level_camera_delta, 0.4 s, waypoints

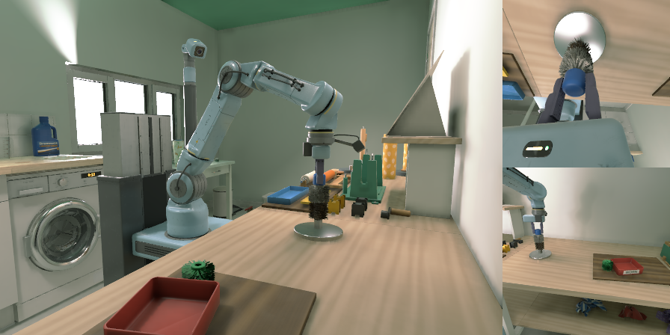R 175 121 769, 0 100 0, -12 0 -99, 30. Camera 1091, 0 12 99, 100 0 0

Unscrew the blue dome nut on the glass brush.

R513500504499399500470
